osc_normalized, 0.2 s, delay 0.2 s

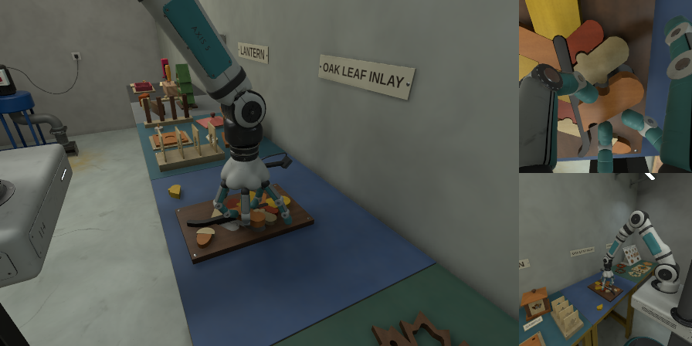R 512 31 45, 0 -1 -100, -84 -54 1, 37, tips 0 -26 133, 94 -31 143, 16 22 133, -16 21 134, -95 -31 142. Base. Camera 330 -461 439, 35 80 -48, 92 -40 -1

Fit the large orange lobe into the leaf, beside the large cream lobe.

[0.013, 0.004, -0.033, 0.000, 0.000, 0.000, 0.72, 0.000, 0.000, 0.000, 0.012, -0.002, -0.010, 0.000, 0.000, 0.000, 0.000, 0.000, 0.000, -0.010, -0.004, -0.005, 0.000, 0.000, 0.000]
